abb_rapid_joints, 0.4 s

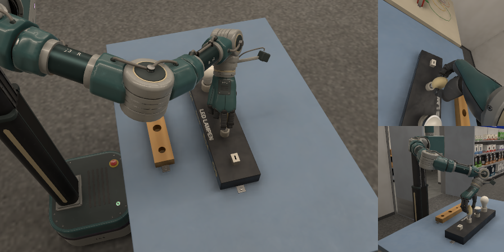R joints 77 33 -97 76 65 -107 153, 565 -237 121, 0 0 -100, -31 -95 0, 26, tips 15 25 124, 24 67 125, 6 66 125, -10 43 56, -22 41 51. Torso joints 781. Base. Camera 347 -770 874, 12 58 -81, 97 -23 -2
MoveAbsJ [76.6,32.7,-96.7,75.8,65.1,-107.0,152.6], vmax, fine, tool0;
g_MoveTo 26.4;
Set_thumb [15.0,25.3,124.2];
Set_index [23.6,66.9,125.0];
Set_middle [5.6,66.4,124.9];
Set_ring [-9.8,43.1,56.1];
Set_little [-21.7,41.4,51.1];
Set_torso [780.5];
Set_base [0.0,0.0,0.0];

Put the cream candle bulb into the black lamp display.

MoveAbsJ [77.6,34.5,-98.8,80.5,62.1,-104.2,147.3], vmax, fine, tool0;
g_MoveTo 31.1;
Set_thumb [15.2,22.5,124.4];
Set_index [23.9,70.0,125.1];
Set_middle [5.6,69.3,125.1];
Set_ring [-9.9,43.3,56.0];
Set_little [-21.3,41.3,51.3];
Set_base [0.1,0.0,0.0];
